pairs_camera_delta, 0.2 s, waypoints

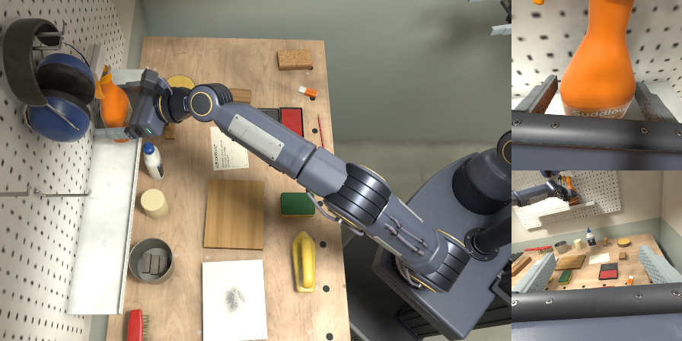R 547 -375 1049, -99 15 -4, -15 -84 52, 110. L -291 -121 892, -93 2 36, 16 -86 48, 101. Camera 1188, 4 -41 -91

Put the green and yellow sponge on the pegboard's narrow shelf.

R: position x=+1 y=+0 z=+0 rotation rx=+0.0 ry=+0.0 rz=+0.0 | L: position x=+65 y=+1 z=-19 rotation rx=-0.6 ry=+0.0 rz=+0.0
